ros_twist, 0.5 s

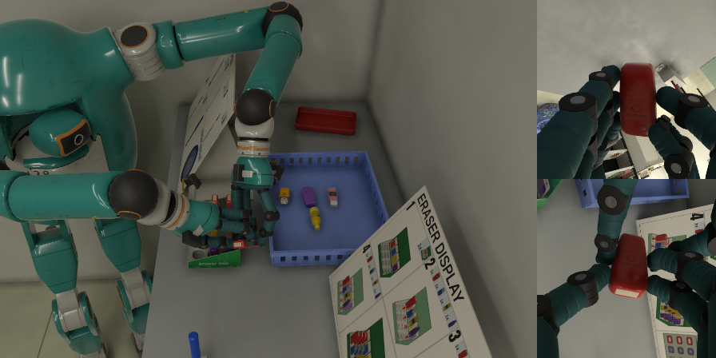R 526 261 190, 1 69 -72, 43 65 63, 27, tips 0 -20 146, 12 26 146, -12 22 145. L 511 289 174, 51 -29 -81, 84 39 39, 26, tips 0 32 144, 12 -13 156, -12 -11 156. Base. Camera 1104 35 862, -68 34 -65, 43 90 2

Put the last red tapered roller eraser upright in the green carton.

right_twist: {linear: {x: -0.028, y: -0.020, z: 0.008}, angular: {x: -0.01, y: -0.14, z: 0.14}}
right_gripper: {position: 0.013}
right_thumb: {thumb_x: 0.000, thumb_y: 0.000, thumb_z: 0.000}
right_index: {index_x: 0.000, index_y: 0.000, index_z: 0.000}
right_middle: {middle_x: 0.000, middle_y: 0.000, middle_z: 0.000}
left_twist: {linear: {x: -0.075, y: 0.047, z: 0.025}, angular: {x: 0.08, y: 0.04, z: -0.07}}
left_gripper: {position: 0.025}
left_thumb: {thumb_x: 0.000, thumb_y: 0.000, thumb_z: 0.000}
left_index: {index_x: 0.000, index_y: 0.000, index_z: 0.000}
left_middle: {middle_x: 0.000, middle_y: 0.000, middle_z: 0.000}
cmd_vel: {linear: {x: 0.000, y: 0.000}, angular: {z: 0.000}}
